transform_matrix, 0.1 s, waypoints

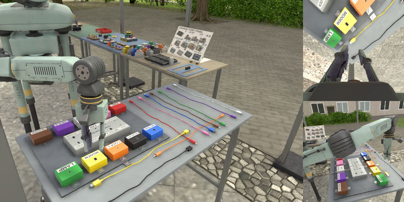R 806 171 170, 7 -4 -100, 43 90 0, 29. Base. Camera 1397 118 628, -82 34 -46, 37 93 3
matrix: -0.901 0.430 0.066 0.806 0.428 0.903 -0.035 0.171 -0.075 -0.003 -0.997 0.170; gripper: 0.029
base: 0.000 0.000 0.000

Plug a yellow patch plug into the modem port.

matrix: -0.513 0.858 0.012 0.810 0.858 0.513 -0.012 0.174 -0.016 0.004 -1.000 0.089
